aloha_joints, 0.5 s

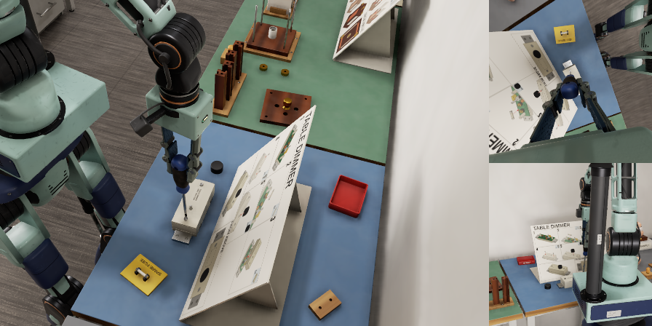R joints 9 7 15 125 -2 49 97, 389 31 1073, 0 0 -100, -100 0 0, 31. Torso joints 431. Base. Camera 710 -442 1750, -25 61 -76, 89 46 7
[0.157, 0.122, 0.255, 2.176, -0.036, 0.853, 1.691, 0.22, 0.431, 0.000, 0.000, 0.000]

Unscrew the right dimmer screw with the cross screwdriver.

[0.162, 0.138, 0.255, 2.184, -0.041, 0.829, 1.664, 0.00, 0.431, 0.000, 0.000, 0.000]
